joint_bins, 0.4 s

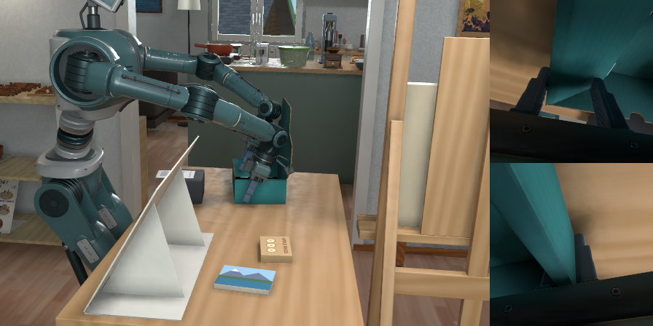R joints 78 11 -109 54 -72 83 -142, 480 -97 22, -38 -1 -93, 3 -100 0, 9. L joints 84 16 -112 61 115 -85 42, 472 113 63, -42 -1 -91, 2 -100 0, 49. Torso joints 409. Base. Camera 413 -1687 590, 4 96 -28, 100 -3 2

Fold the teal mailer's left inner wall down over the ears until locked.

128 128 128 129 128 128 129 17 124 129 122 123 130 134 121 69 128 128 128 128
